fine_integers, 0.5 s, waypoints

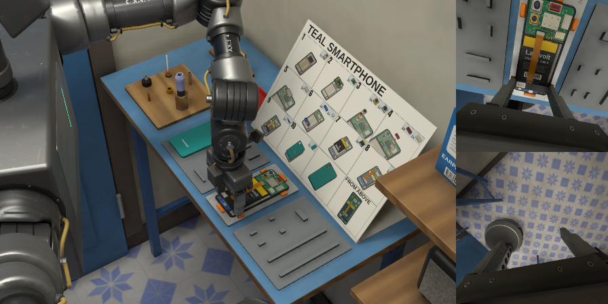R 372 -515 1058, 0 0 -100, 0 -100 0, 110. L 424 108 849, 0 1 -100, 36 -93 -1, 65. Base. Camera 260 -795 1939, 12 69 -72, 98 -19 -1
37237,-51545,105798,31416,-1,-4,11000,42417,10770,84877,-30816,-5820,-36,6503,0,0,0

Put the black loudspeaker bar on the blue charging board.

37289,-51526,105884,31411,-8,17,11000,42417,10770,83677,-30839,-5888,-17,5533,-1,0,-6
